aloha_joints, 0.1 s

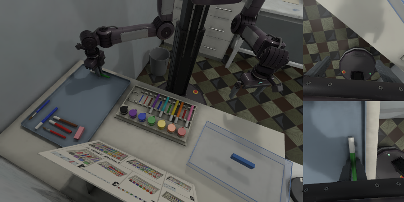R joints 0 -5 81 98 -7 -93 -133, 136 -576 17, 0 0 -100, -86 51 0, 11. L joints 1 -6 -12 103 -22 -106 33, 433 95 98, 0 0 -100, 0 -100 0, 110. Torso joints 829. Base. Camera 813 -396 670, -57 10 -82, 14 99 2
[0.021, -0.113, -0.203, 1.792, -0.389, -1.856, 0.581, 1.00, -0.006, -0.083, 1.420, 1.705, -0.126, -1.618, -2.326, 0.10, 0.829, 0.000, 0.000, 0.000]

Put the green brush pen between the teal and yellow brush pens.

[0.021, -0.113, -0.203, 1.792, -0.389, -1.855, 0.581, 1.00, -0.006, -0.083, 1.421, 1.710, -0.127, -1.623, -2.325, 0.00, 0.829, 0.000, 0.000, 0.000]
